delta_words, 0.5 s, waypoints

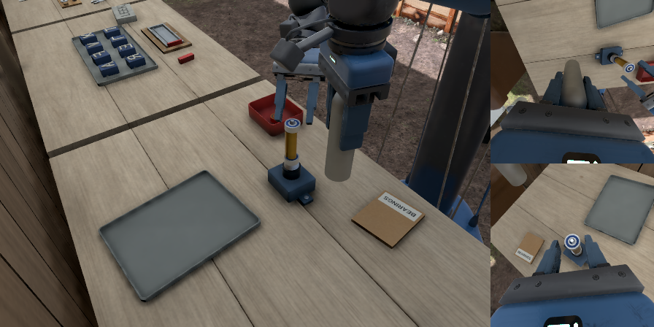R 63 418 586, -18 71 -68, -97 0 25, 47. L 111 318 409, 0 100 1, -21 -1 98, 37. Base. Camera 591, -5 67 74, 100 7 0

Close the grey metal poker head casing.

R left 16 up 13 away 69 cw 6 L left 40 up 4 away 107 cw 11 close 10 B500500500
